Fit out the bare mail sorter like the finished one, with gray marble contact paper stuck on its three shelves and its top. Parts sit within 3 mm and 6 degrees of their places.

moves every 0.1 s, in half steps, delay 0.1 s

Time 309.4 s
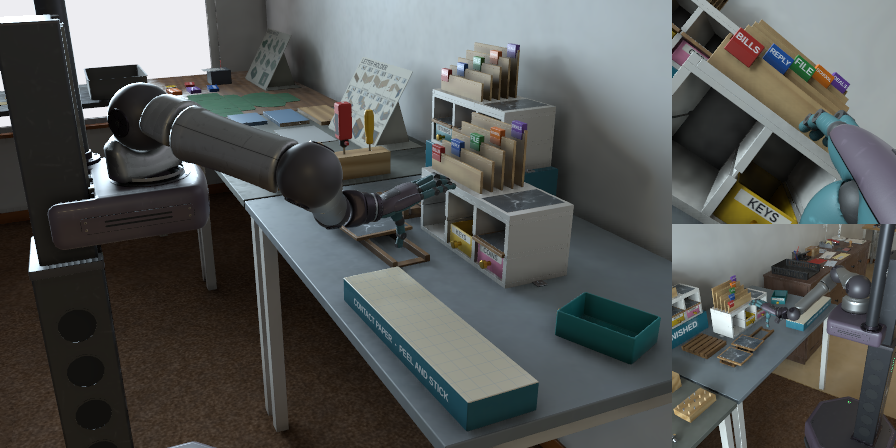C521 R547631600566569528564428527096t515464607i521629607m504630608r487631605l469624584e489576498

R492454480511502521500t500511508i500488509m500488509r500487510l502490510
R488450472516502532500t500509506
R486454471519502540500t500503503i500499501m500499500
R487462473520502542500t500505502i500494502m500497500
R487468479520502544500t500496497i500499501m500499501
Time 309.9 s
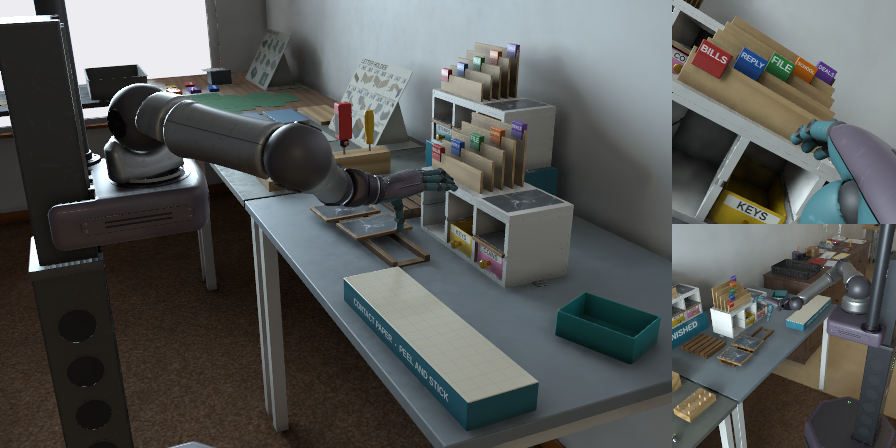C521 R545623596552578535577439520096t515478618i521617618m504617618r487616616l472613596e486567491

R489472483519504544500t500498498m500499502
R491476489517508545500t500501500i500503499m500502500
R492478497516510543500t500512505i500494502m500498500e493412509
R491480504513514542500t500500501i501500500m500499500e499414518
R491482510511516543500t500502501i500499501
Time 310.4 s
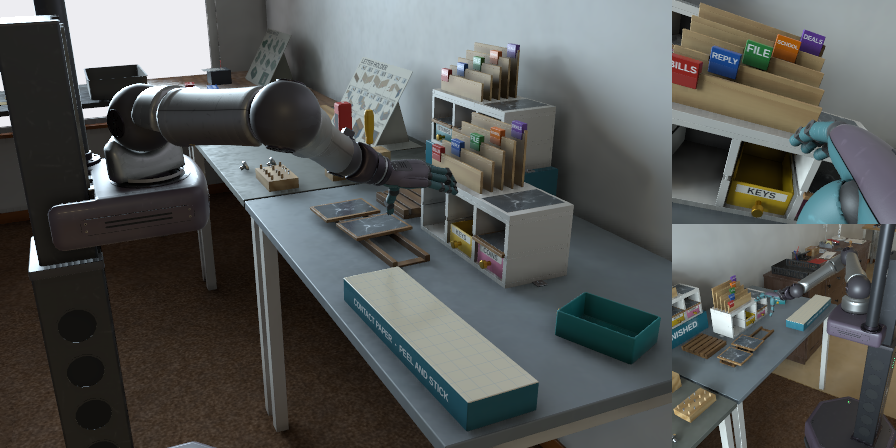C521 R542618594528586544593465509096t515482619i521613619m504615619r487616616l472613596e482551488

R492484516509520542500t500507502i500496501m500498501
R493486525507522543500t500500499i500501500m500501500
R490490534504526540500t500496498i500502499m500501500
R491492541498528538500
R488494548495532535500t500496499e526446582
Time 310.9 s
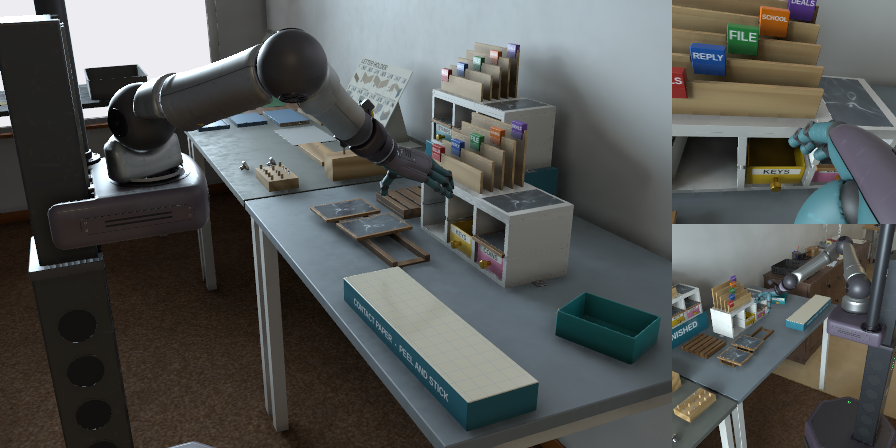C521 R540615598508588546600495493096t515481618i521614619m504615620r487616616l472613596e485536497

R486496554492534532500
R480500560490538528500
R479504565488540522500
R477508568484540518500
R475512571482542514500
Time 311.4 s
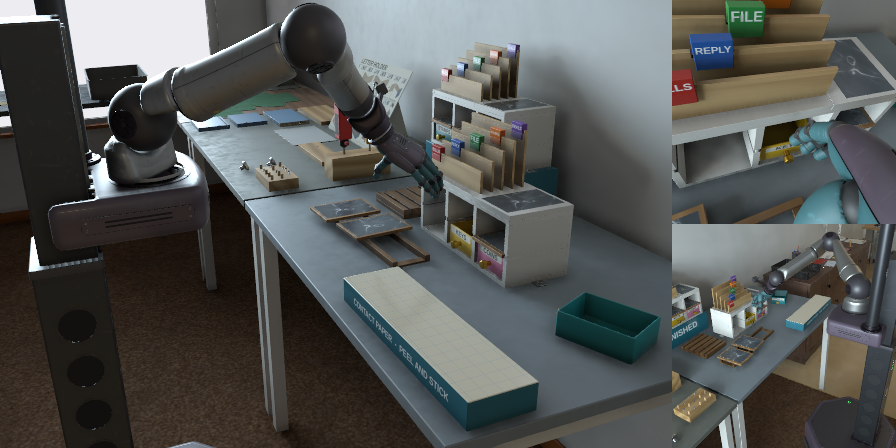C521 R537614610500592540593514466096t515479618i521615619m504615620r487616616l472613596e492529516

R471516571480542508500
R469520571480544504500e523518633
R468526568480544498500e516524636
R467532566481544495500
R465538562481542491500
